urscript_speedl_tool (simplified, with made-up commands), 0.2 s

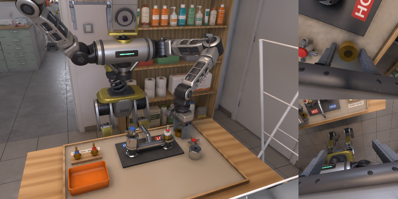R -209 108 826, 0 100 0, -94 0 -35, 110. L 154 574 819, 0 100 0, -45 0 89, 56. Base. Camera 1437, 1 44 90, 100 -2 0

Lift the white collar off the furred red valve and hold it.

right: speedl(in_tool([0.000, 0.000, 0.000, 0.00, 0.00, 0.00]), a=5)
right: rq_move(0)
left: speedl(in_tool([-0.001, 0.000, -0.061, 0.00, 0.00, 0.00]), a=5)
left: rq_move(124)
set_base([0.000, 0.000, 0.00])
